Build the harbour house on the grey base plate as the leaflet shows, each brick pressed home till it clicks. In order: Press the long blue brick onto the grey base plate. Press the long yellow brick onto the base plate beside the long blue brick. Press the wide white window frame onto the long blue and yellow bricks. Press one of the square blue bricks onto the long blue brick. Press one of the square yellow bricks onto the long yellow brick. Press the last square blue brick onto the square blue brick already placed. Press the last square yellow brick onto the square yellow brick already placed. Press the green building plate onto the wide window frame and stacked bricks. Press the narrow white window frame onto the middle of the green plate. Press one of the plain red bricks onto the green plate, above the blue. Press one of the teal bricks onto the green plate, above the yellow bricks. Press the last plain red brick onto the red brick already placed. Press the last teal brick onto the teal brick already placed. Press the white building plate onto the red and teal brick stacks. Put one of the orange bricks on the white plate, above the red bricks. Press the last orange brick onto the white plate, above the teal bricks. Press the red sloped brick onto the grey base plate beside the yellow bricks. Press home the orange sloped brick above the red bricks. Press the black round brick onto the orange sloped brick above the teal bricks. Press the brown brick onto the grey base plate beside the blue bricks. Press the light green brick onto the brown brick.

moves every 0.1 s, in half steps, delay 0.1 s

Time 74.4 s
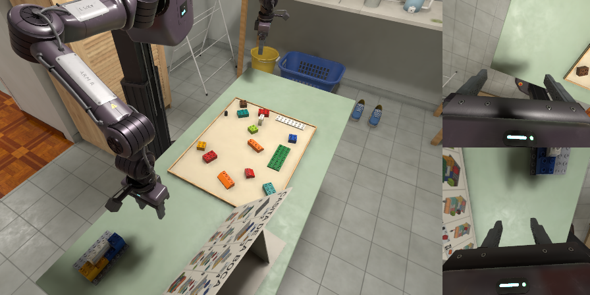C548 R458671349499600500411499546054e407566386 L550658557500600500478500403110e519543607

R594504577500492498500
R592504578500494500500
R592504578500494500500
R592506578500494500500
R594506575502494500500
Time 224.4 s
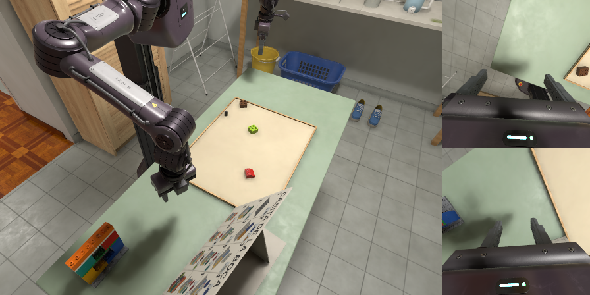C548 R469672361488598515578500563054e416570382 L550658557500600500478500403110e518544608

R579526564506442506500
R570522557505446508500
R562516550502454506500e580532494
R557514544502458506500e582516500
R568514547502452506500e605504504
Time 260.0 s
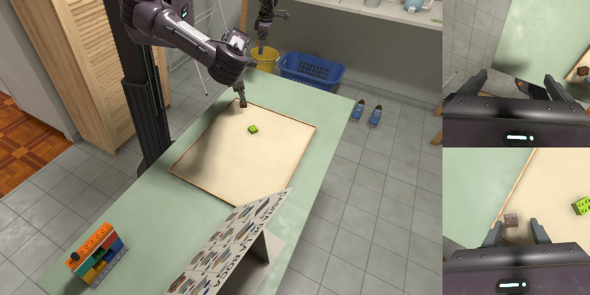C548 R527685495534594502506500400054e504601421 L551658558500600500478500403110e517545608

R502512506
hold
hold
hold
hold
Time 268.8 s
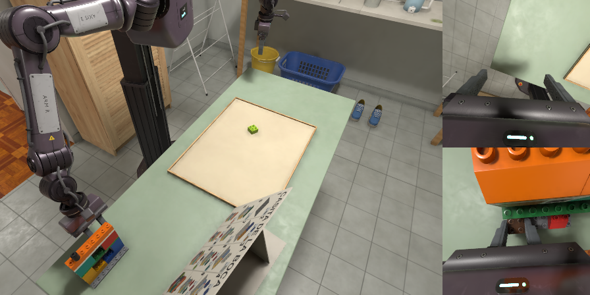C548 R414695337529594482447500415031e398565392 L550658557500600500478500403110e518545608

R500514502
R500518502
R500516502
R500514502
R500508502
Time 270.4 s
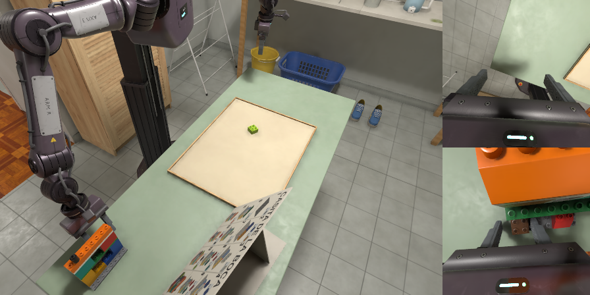C548 R414696337529594482447500415054e399566391 L550658557500600500478500403110e518545608

R490478507
R489458515e480466522
R500440532500502500500
R518430551
R541442567500502500500
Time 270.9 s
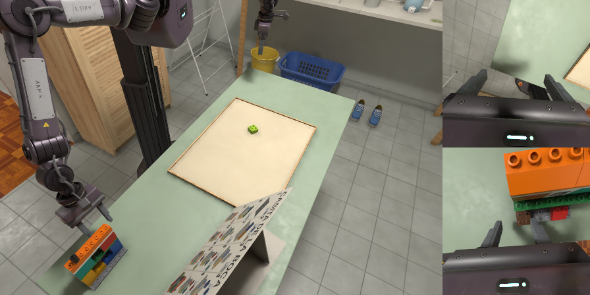C548 R414686342528594482446500416054e395558396 L550658557500600500478500403110e518545608

R560460576500506498500
R572476577500508498500e488470527
R574488577500508500500e489484519
R578496575500510500500
R578500575500510500500
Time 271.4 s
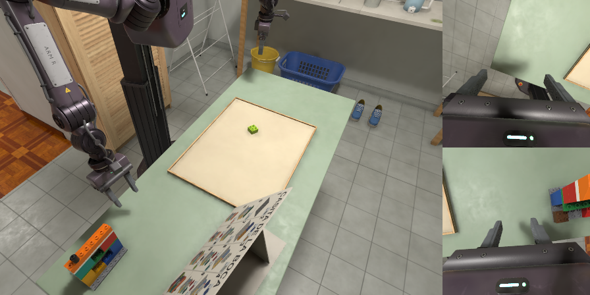C548 R433678362527594479441499419054e392545404 L550658557500600500478500403110e518545608

R578500575500510498500
R578502575500512498500e505520484
R579502572502512500500e510530475
R577502573502510500500e520536466
R580504574500510500500e531544456
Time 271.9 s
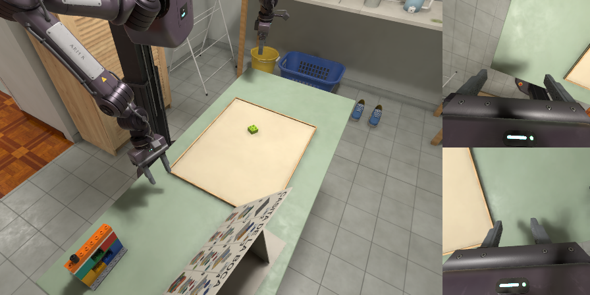C548 R455678382525594477432500426054e393549401 L550658557500600500478500403110e518545608

R580504574500510500500e542554449
R579502572500510500500e554564446
R579502572500512500500
R578504575500512500500
R578504575500512500500
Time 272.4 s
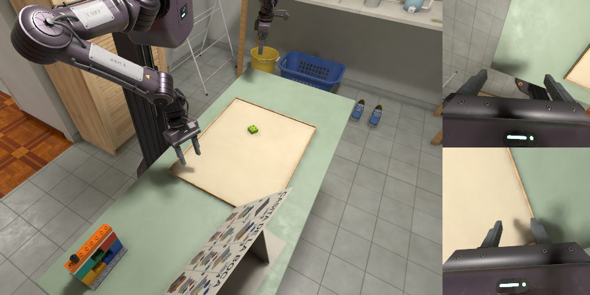C548 R477679403522594475425500434054e407565387 L550658557500600500478500403110e518545608

R578502575500512500500
R577502573500512500500
R577500573500512500500e675572511
R578500575500512500500e675554535
R578502577500512500500e670526552
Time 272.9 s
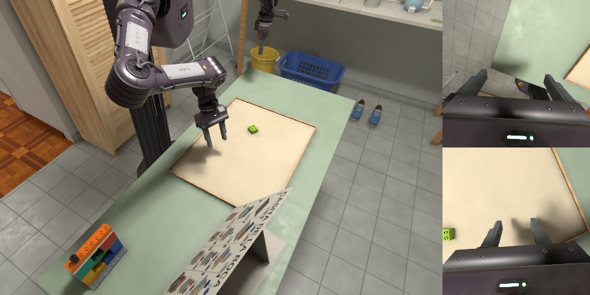C548 R500680422520594473419501442054e448587379 L551658557500600500478500403110e518545608

R576504577500510502500e661496565
R576504575498510500500e646480576
R576506575500508500500e624470585
R571510569500504500500e602464585
R565512561500504500500e584462584
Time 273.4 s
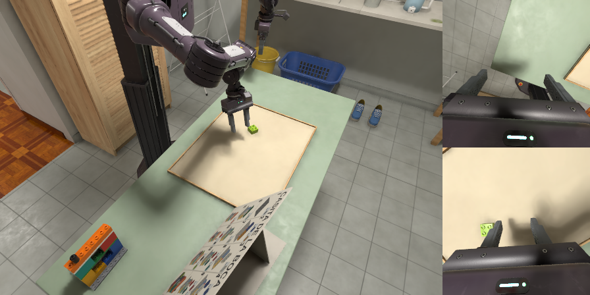C548 R522682443517594470414500449054e490587397 L551658558500600500478500403110e517544608

R552514552e564468576
R541516541e544476559
R526518524e525494540
R513518511e511506519
R502512504
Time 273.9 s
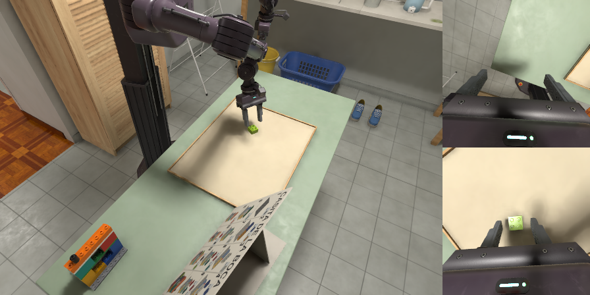C548 R535687454516594470413499450054e506580417 L551658558500600500478500403110e517545608

R498502500
hold
hold
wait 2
R498500496
R496500494
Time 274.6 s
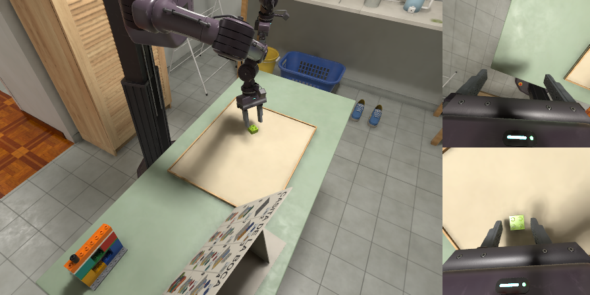C548 R535688454517594470413499450054e506581417 L551658558500600500478500403110e517545608

hold
hold
hold
R498510500
R500520502
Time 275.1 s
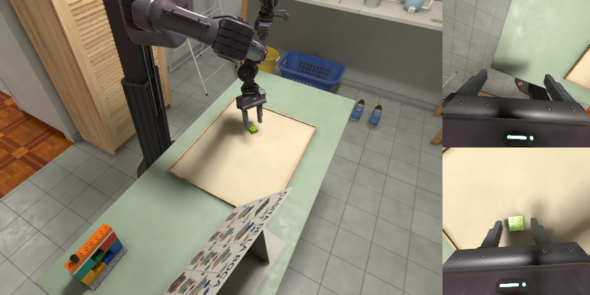C548 R535688454517594470413499450054e506581416 L550658558500600500478500403110e517545608

R500526500
R498528498
R496520498
R496512500
hold
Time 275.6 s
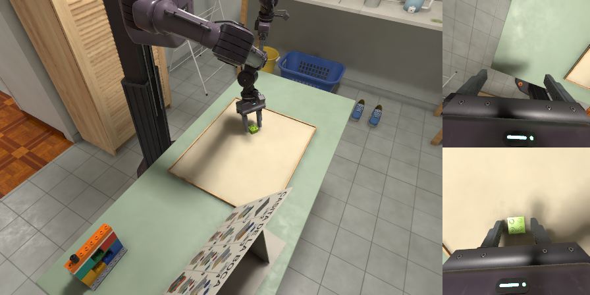C548 R535694454517594470413499450054e507585418 L551658558500600500478500403110e517545608

hold
hold
R498500498500498498460
R498500498500498498460
R498498498500500500460
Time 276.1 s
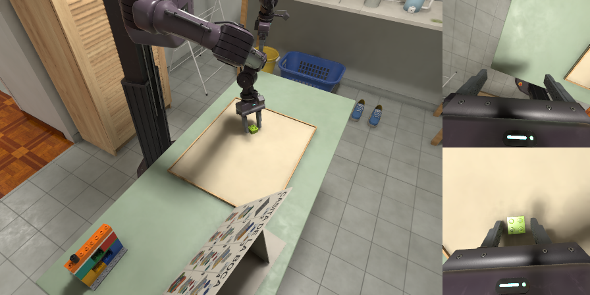C548 R535695454517594470414500450054e507585418 L551658558500600500478500403110e517545608

hold
hold
R498500500500500500460
hold
hold
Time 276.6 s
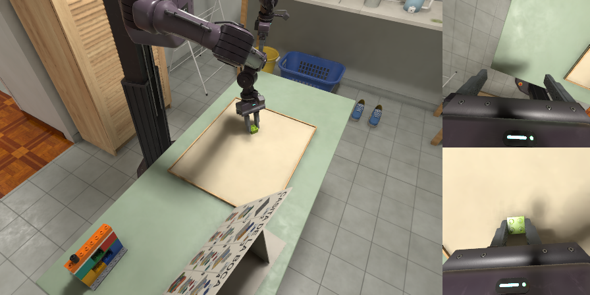C548 R535695454517594470413500450031e507585418 L550658558500600500478500403110e517545608

R496490496
R491472491
R474460476
R449462456
R433470439500498500500e459470435
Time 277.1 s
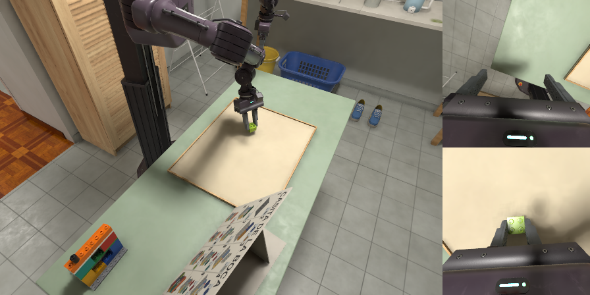C548 R529688449517594470414500450031e503580411 L551658558500600500478500403110e517545608

R425480429500494500500e447472430
R423486427500492500500e434478425
R421490428500492500500e412494420
R421494430500490500500e381516410
R423496431500490500500e353526412
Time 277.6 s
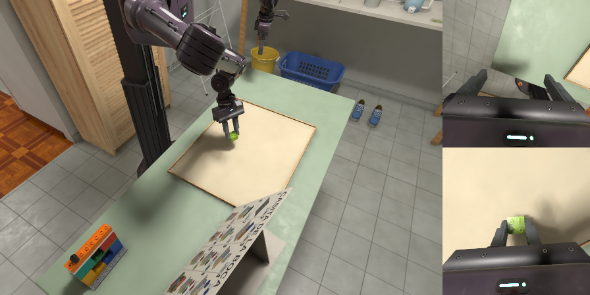C548 R508684429519594472418500443031e479577388 L551658558500600500478500403110e517545608

R425496431500490500500e337516432
R427496433500490500500
R431494437500492500500
R434494443500492500500
R436496444500490500500e323490525
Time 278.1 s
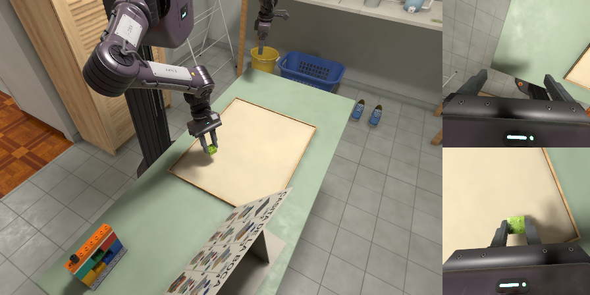C548 R489683412522594474423500437031e430578379 L550658557500600500478500403110e517545608

R431498439500490500500e337476546
R423496429500488500500e354456559
R423492427498488498500e379450569
R421492428498488498500e403454571
R421494430500488500500e430458563
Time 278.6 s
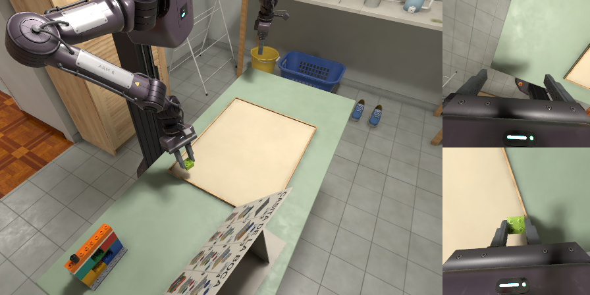C548 R470682395524594476429500430031e397570392 L550658557500600500478500403110e518545608

R421496430500488500500e448462556
R421496430498488500500e463466547
R421494430498490500500e475470538
R421494430500490500500e484476529
R421494432500490500500e489480521
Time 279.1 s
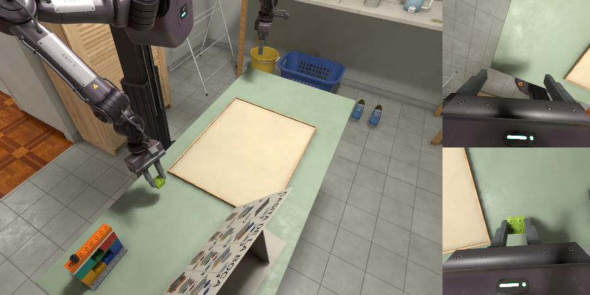C548 R448681375527594478437500423031e383559407 L550658557500600500478500403110e518544608

R423496431500490500500e499482508
R423498429500490500500e517476489
R423498427500490500500
R425500427500492500500
R431504431498494500500
